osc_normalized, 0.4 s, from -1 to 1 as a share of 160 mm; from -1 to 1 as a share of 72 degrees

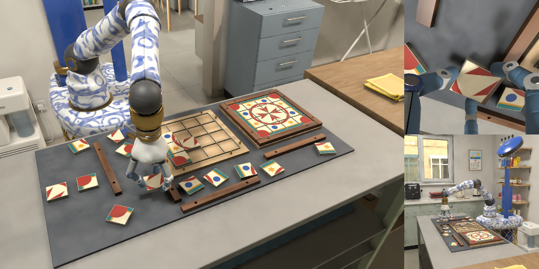R 581 53 60, 0 -2 -100, 9 100 -2, 51, tips 0 -28 146, 32 17 147, -32 17 147. Base. Camera 1181 -119 680, -70 37 -61, 46 89 1

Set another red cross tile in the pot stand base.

[-0.407, 0.372, 0.043, -0.040, -0.023, -0.407, 0.50, 0.000, 0.000, 0.000, 0.000, 0.000, 0.000, 0.000, 0.006, 0.000, 0.000, 0.000, 0.000]
